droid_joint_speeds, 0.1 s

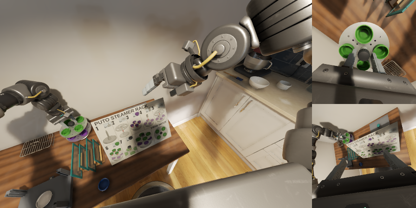R joints 123 34 -76 144 -68 6 22, 394 -78 1301, 39 50 -77, 27 -87 -42, 110. L joints 85 44 -101 62 -75 4 154, 590 466 954, 1 0 -100, -71 71 -1, 42. Torso joints 840. Base. Camera 128 -14 1536, 67 -12 -73, -18 -98 0

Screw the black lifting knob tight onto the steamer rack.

[0.00, 0.00, 0.00, 0.00, 0.00, 0.00, 0.00, 0.00, 0.00, 0.00, 0.00, 0.00, 0.00, 0.00, 0.00, 0.61, 0.000, 0.000, 0.000, 0.00]
